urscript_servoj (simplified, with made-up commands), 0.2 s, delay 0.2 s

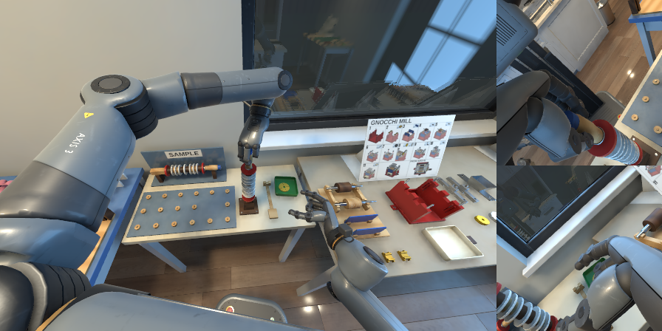R joints -27 46 -31 133 -29 -22 137, 432 -115 228, 43 84 -33, 86 -49 -13, 50, tips 16 1 123, 28 91 125, 6 44 74, -13 40 66. L joints 94 36 -81 76 128 -111 -130, 528 71 327, 0 0 -100, 98 -20 0, 19, tips 17 -28 123, 25 -63 125, 6 -63 124, -14 -43 57. Torso joints 730. Head 8 47. Camera 129 11 716, 67 10 -73, 15 -99 0
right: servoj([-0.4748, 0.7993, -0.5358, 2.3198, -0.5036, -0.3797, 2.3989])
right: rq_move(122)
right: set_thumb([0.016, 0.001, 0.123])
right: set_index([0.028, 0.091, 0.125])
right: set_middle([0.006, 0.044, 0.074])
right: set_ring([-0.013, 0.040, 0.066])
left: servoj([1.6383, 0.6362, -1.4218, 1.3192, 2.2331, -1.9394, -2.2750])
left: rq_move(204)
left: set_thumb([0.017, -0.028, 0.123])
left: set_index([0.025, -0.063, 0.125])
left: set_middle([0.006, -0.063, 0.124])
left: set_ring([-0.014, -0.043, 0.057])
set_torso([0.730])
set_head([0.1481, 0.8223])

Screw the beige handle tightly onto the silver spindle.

right: servoj([-0.4725, 0.8037, -0.5372, 2.3263, -0.5010, -0.3868, 2.3989])
left: servoj([1.6293, 0.7290, -1.4256, 1.3376, 2.3555, -1.7751, -1.9680])
left: rq_move(190)
left: set_thumb([0.017, -0.024, 0.123])
left: set_index([0.025, -0.065, 0.125])
left: set_middle([0.006, -0.066, 0.125])
left: set_ring([-0.014, -0.041, 0.057])
set_torso([0.728])
